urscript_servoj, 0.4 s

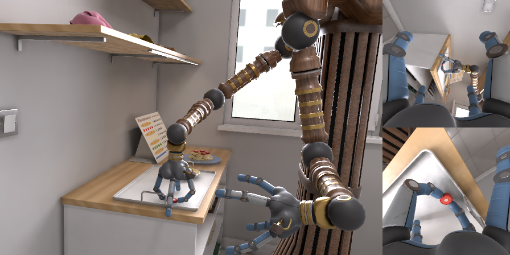R joints -10 51 -90 68 53 -77 76, 507 248 14, 0 0 -100, 99 12 0, 28, tips 0 -24 162, 137 0 165, 0 23 162, -135 0 166. L joints 26 -15 64 96 88 -106 131, 239 562 142, 92 -31 -25, 39 62 67, 195, tips 0 110 179, 110 0 179, 0 -110 179, -110 0 179. Torso joints 518. Base. Camera 213 1417 512, 20 -97 -16, -98 -21 5
servoj([-0.1679, 0.8948, -1.5658, 1.1929, 0.9234, -1.3415, 1.3190]) # right
rq_move(219) # right
set_thumb([0.000, -0.024, 0.162]) # right
set_index([0.137, 0.000, 0.165]) # right
set_middle([0.000, 0.023, 0.162]) # right
set_ring([-0.135, 0.000, 0.166]) # right
servoj([0.4474, -0.2558, 1.1122, 1.6803, 1.5330, -1.8578, 2.2845]) # left
rq_move(0) # left
set_thumb([0.000, 0.110, 0.179]) # left
set_index([0.110, 0.000, 0.179]) # left
set_middle([0.000, -0.110, 0.179]) # left
set_ring([-0.110, 0.000, 0.179]) # left
set_torso([0.518])
set_base([0.000, 0.000, 0.0000])

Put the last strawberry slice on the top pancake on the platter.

servoj([-0.1364, 0.9173, -1.5463, 1.2794, 0.9285, -1.4146, 1.3429]) # right
rq_move(221) # right
set_index([0.134, 0.000, 0.167]) # right
set_middle([0.000, 0.022, 0.162]) # right
set_ring([-0.134, 0.000, 0.167]) # right
set_base([0.000, 0.000, 0.0001])
